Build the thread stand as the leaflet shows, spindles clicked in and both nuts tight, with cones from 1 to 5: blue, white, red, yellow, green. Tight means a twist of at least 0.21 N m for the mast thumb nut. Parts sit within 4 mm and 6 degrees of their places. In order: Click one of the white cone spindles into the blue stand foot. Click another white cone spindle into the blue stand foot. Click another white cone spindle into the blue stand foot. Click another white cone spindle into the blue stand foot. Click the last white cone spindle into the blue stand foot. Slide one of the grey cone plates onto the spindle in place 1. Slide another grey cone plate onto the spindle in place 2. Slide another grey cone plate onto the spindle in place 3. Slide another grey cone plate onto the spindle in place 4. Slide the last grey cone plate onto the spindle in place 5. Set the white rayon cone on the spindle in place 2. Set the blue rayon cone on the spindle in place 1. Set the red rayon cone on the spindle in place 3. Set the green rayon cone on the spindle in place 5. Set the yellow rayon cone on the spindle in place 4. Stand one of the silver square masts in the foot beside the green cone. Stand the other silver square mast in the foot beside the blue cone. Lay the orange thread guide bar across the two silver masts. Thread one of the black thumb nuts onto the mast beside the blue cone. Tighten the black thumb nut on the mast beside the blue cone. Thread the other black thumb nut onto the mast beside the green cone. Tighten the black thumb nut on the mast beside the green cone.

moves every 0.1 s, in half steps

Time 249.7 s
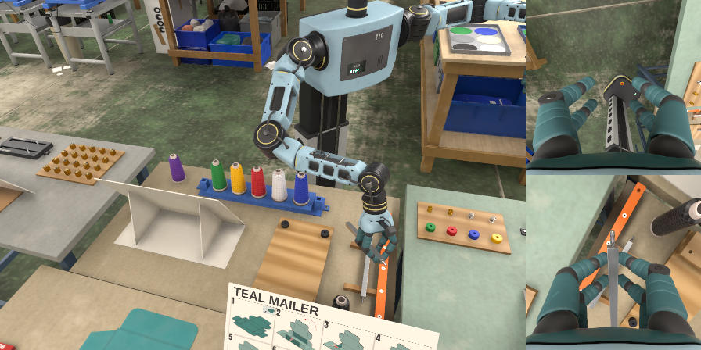C540 R563705406508594468403500474007t518488629i519511630m481511631r481488630e496651467 L712655530500600500459500409048t519532631i519468631m481468631r481532631e685612601

R538448514481460493500
R537448516482458491500
R535450518482458489500
R532450519480458488500
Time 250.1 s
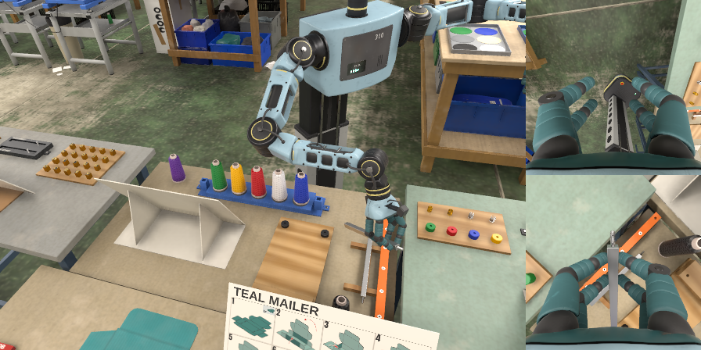C540 R570696408522589461413500451007t518488629i519511630m481511631r481488630e492649467 L712655530500600500459500409048t519532631i519468631m481468631r481532631e685612601

R532452521480460488500t500521489m500464475
R532452521483460487500
R531454523483460485500
R529454522484458483500
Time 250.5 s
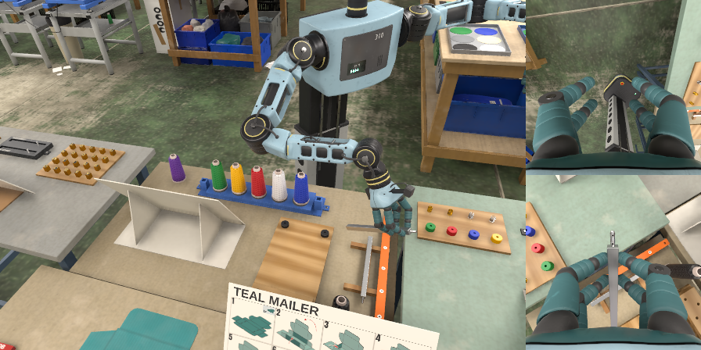C540 R576688412538582458427499432007t518488629i519511630m481511631r481488630e487647469 L712655530500600500459500409048t519532631i519468631m481468631r481532631e685612601

R527456524484458481500
R526458526486458482500
R526462528486460482500
R523462529487460480500
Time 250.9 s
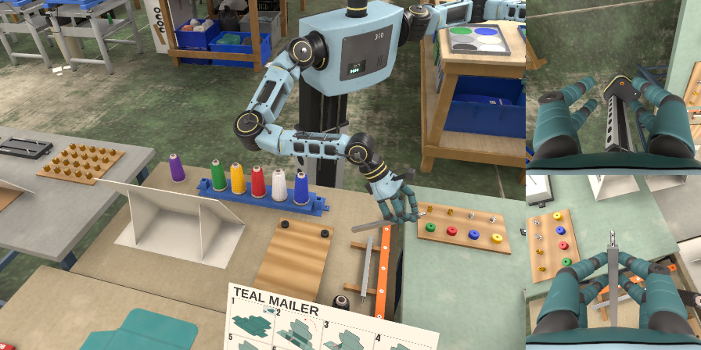C540 R582681416557574463446499416007t518488629i519511630m481511631r481488630e482644470 L712655530500600500459500409048t519532631i519468631m481468631r481532631e685612601

R521464530489460478500
R518466532490460477500
R518470532492460477500
R516474533492460475500
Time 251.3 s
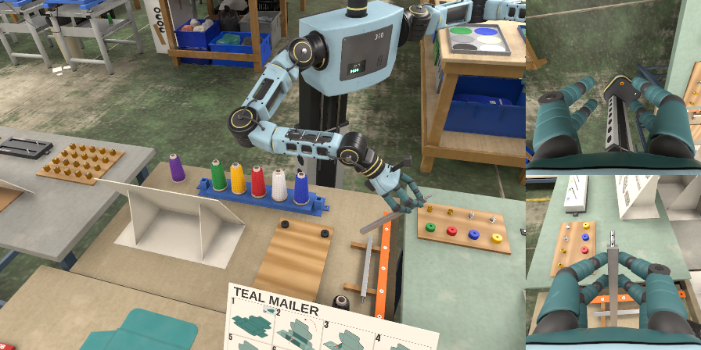C540 R586675422573563474468499405007t518488629i519511630m481511631r481488630e478642472 L712655530500600500459500409048t519532631i519468631m481468631r481532631e685612601

R513476535494460476500
R511480536495460474500
R510482538497460472500
R508488539499462473500
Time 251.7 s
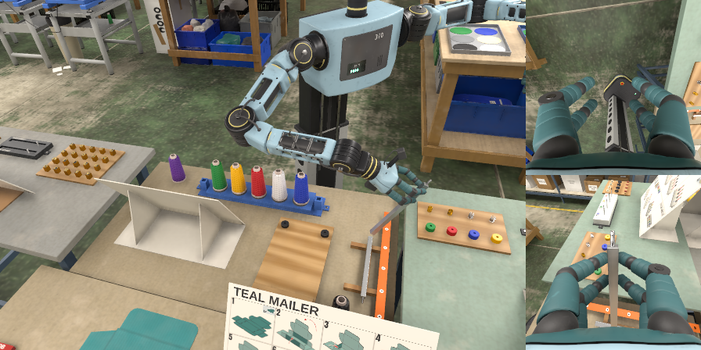C540 R589671428586550492491500400007t518488629i519511630m481511631r481488630e476642473 L712655530500600500459500409048t519532631i519468631m481468631r481532631e685612601

R506490541499464473500
R503492536499468475500
R500494529499474479500
R499496518500484485500
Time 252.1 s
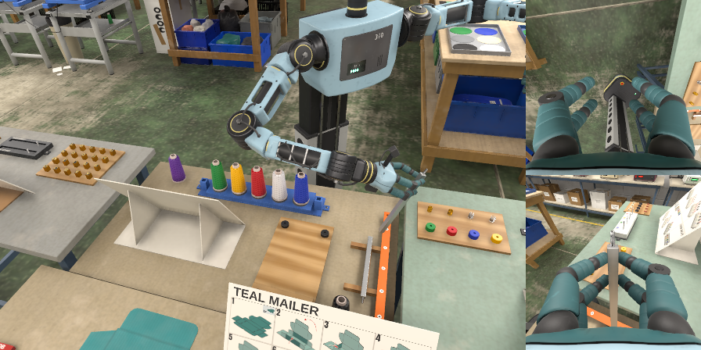C540 R590670434592537508509499400007t518488629i519511630m481511631r481488630e477647476 L712655530500600500459500409048t519532631i519468631m481468631r481532631e685612601

R499498510
hold
hold
hold
B499498497
